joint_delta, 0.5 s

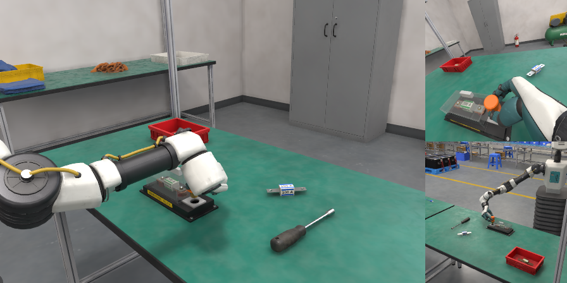R joints 17 53 70 100 -56 1, 515 -464 82, 19 74 -64, 97 -24 0, 19, tips 14 29 124, 24 60 125, 5 66 125, -10 43 56, -22 42 51. Torso joints 351. Base. Camera -160 -979 513, 78 52 -35, 55 -84 -4

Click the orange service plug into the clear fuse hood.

R499493505473506500485t504534486i498484493m500485494r500500500l501499501 B500500500
